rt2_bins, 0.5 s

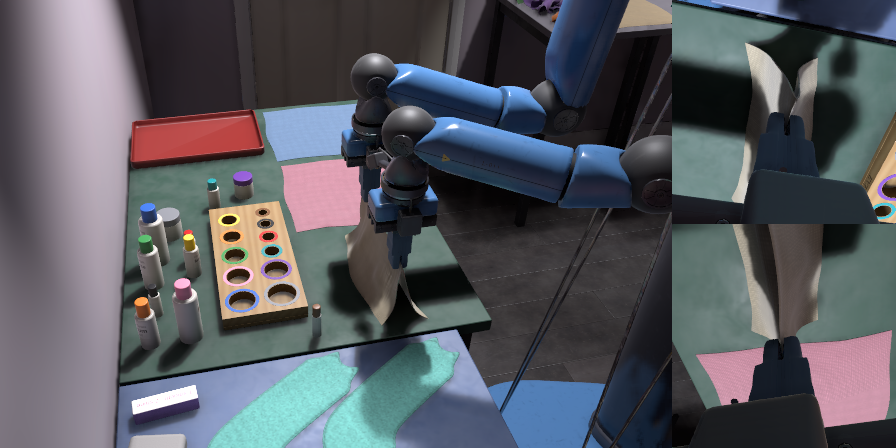R 399 -349 912, 0 0 -100, 97 -24 0, 2. L 447 -167 912, 0 -1 -100, 97 -24 0, 2. Base. Camera 892 489 1565, -36 -71 -60, -89 45 1

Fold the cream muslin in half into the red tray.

0 128 128 150 128 128 128 255 128 128 150 128 128 128 253 128 128 128
